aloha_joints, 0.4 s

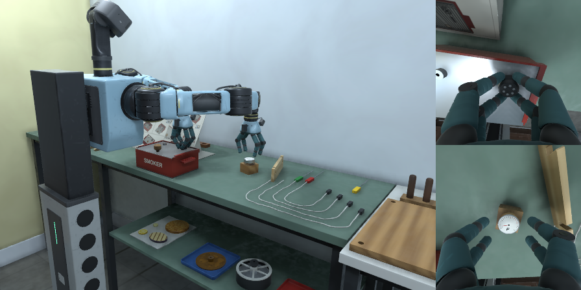R joints 91 38 -97 72 -88 83 -56, 574 -238 94, 1 0 -100, -1 -100 0, 60, tips 19 -38 131, 19 38 131, -19 38 131, -19 -38 131. L joints 97 18 -100 102 -85 81 4, 408 1 108, 0 0 -100, 19 -98 0, 11, tips 19 14 130, 19 -13 130, -19 -9 130, -19 10 130. Torso joints 709. Base. Camera -567 -1089 502, 71 65 -26, 67 -74 1
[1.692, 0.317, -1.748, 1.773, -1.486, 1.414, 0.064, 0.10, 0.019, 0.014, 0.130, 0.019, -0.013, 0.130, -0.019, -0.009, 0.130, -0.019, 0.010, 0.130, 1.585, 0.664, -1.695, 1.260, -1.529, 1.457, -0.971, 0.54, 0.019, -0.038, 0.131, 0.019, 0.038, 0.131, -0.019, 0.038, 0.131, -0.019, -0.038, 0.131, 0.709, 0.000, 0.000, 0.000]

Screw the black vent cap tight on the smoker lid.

[1.670, 0.322, -1.725, 1.773, -1.507, 1.429, -0.673, 0.00, 0.018, 0.006, 0.127, 0.019, 0.000, 0.124, -0.019, 0.006, 0.123, -0.019, -0.004, 0.123, 1.585, 0.665, -1.695, 1.260, -1.529, 1.457, -0.972, 0.54, 0.019, -0.038, 0.131, 0.019, 0.038, 0.131, -0.019, 0.038, 0.131, -0.019, -0.038, 0.132, 0.709, 0.000, 0.000, 0.000]
